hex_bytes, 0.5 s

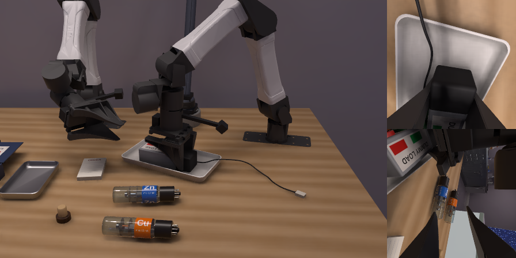R -192 382 829, 69 35 -64, 32 -93 -17, 44. L -26 477 837, -6 100 3, -42 0 -91, 49. Camera 1299, 0 42 91, 100 1 0

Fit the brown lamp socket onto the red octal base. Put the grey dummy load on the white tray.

8008008008008008006837E681A7D57FD7EF806349
